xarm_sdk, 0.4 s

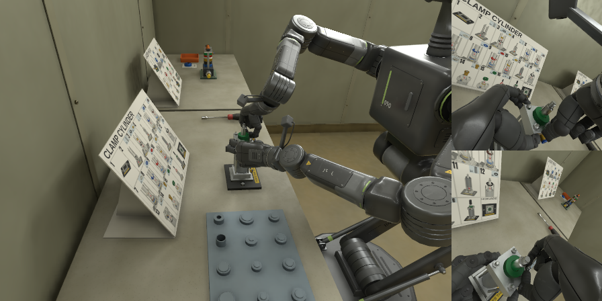R 521 -57 148, 0 0 -100, 38 -92 0, 2, tips 17 34 105, 19 58 106, 7 43 70, -10 41 63, -22 40 57. L 543 -10 146, 0 -94 -34, -100 0 0, 52, tips 15 -14 124, 24 -80 125, 6 -81 125, -10 -42 56, -22 -42 51. Base. Camera 682 778 614, -9 -85 -53, -100 9 2
right.set_servo_cartesian([521.3, -56.7, 147.8, -179.9, -0.3, 22.5])
right.set_gripper_position(16)
right.move_thumb(16.7, 33.6, 105.3)
right.move_index(19.1, 57.5, 106.2)
right.move_middle(6.6, 43.3, 70.3)
right.move_ring(-9.7, 41.0, 62.9)
right.move_little(-21.6, 39.5, 56.5)
left.set_servo_cartesian([543.0, -9.8, 146.2, 179.3, -69.9, -89.3])
left.set_gripper_position(458)
left.move_thumb(15.2, -13.8, 124.2)
left.move_index(23.5, -80.4, 125.3)
left.move_middle(5.7, -80.6, 125.2)
left.move_ring(-10.0, -42.1, 56.1)
left.move_little(-22.0, -42.0, 50.6)
base.move(0.0, 0.0, 0.0)

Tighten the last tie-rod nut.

right.set_servo_cartesian([522.6, -58.0, 147.1, -180.0, -0.1, 62.6])
right.set_gripper_position(45)
right.move_thumb(16.2, 31.8, 105.8)
right.move_index(18.1, 59.5, 107.2)
right.move_middle(6.6, 43.3, 70.5)
right.move_ring(-9.8, 41.1, 63.0)
right.move_little(-21.4, 39.5, 56.7)
left.set_servo_cartesian([542.9, -10.3, 145.9, 179.0, -69.9, -89.1])
left.set_gripper_position(327)
left.move_thumb(18.3, -49.3, 115.3)
left.move_index(21.8, -60.8, 122.1)
left.move_middle(6.0, -62.0, 120.3)
left.move_ring(-10.5, -41.6, 56.8)
left.move_little(-21.3, -41.2, 50.9)
base.move(-0.2, 0.1, 0.0)
